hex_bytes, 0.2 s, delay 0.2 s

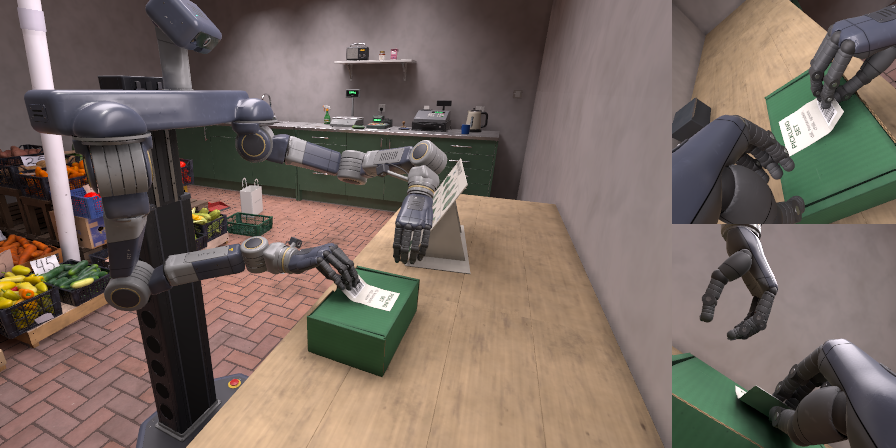R 38 393 709, 75 57 -33, 53 -82 -23, 0, tips 15 41 124, 21 52 125, 4 53 125, -12 50 121, -28 49 110. L 155 354 770, -6 100 -1, 35 3 94, 26, tips 15 -27 124, 21 -67 126, 4 -67 125, -13 -68 122, -28 -70 110. Base. Camera 503, 0 34 94, 100 -1 0

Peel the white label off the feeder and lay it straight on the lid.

8008008008027F4807FFF800800800800800800800800800800800800800800800805787823800800800BBF800800800800800800800800800800800800800800800800800800
